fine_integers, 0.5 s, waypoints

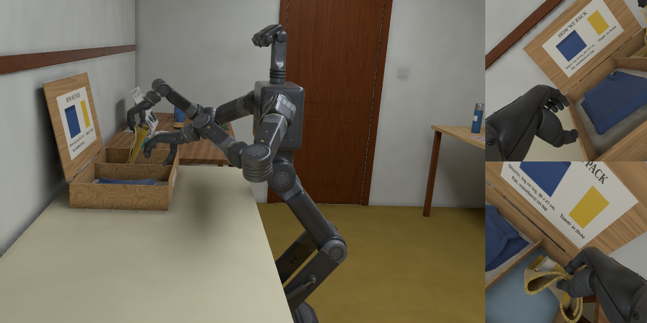R 593 -233 1030, 3 1 -100, 99 13 3, 3, tips 17 33 126, 22 51 126, 8 52 126, -13 48 122, -27 49 109. L 454 217 1012, 41 -7 -91, -89 16 -42, 50, tips 15 -14 125, 21 -79 125, 4 -79 125, -12 -80 121, -27 -82 109. Base. Camera 284 1979 1447, -8 -97 -24, -100 7 5
59338,-23287,102993,20613,23492,379,338,1716,3306,12600,2157,5111,12591,840,5177,12574,-1255,4766,12216,-2749,4907,10898,45372,21714,101153,-18172,21623,-4762,4985,1470,-1440,12459,2114,-7916,12513,379,-7935,12484,-1227,-8037,12142,-2701,-8218,10914,0,0,0

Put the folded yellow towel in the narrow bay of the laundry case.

52604,-23249,96438,21424,23794,-1069,0,2173,8224,9861,1799,2493,11240,469,3768,11818,-1245,4764,12156,-2702,4909,10868,45356,21731,101152,-18173,21617,-4776,4973,1466,-1429,12379,2110,-7935,12514,382,-7954,12488,-1230,-8017,12140,-2701,-8223,10912,-9,2,0
